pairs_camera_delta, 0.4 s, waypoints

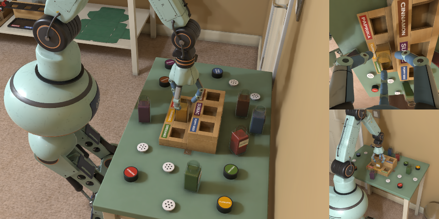R 61 -33 1292, -1 74 67, 60 54 -59, 57, tips 0 -37 146, 31 18 147, -32 18 146. Base. Camera 954, 0 -74 -67

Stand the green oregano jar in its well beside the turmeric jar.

position x=+0 y=-4 z=-6 rotation rx=+0.0 ry=+0.4 rz=+0.3 grip=+2 thumb thumb_x=+0 thumb_y=+0 thumb_z=+0 index index_x=+1 index_y=+0 index_z=+0 middle middle_x=-1 middle_y=+1 middle_z=+0
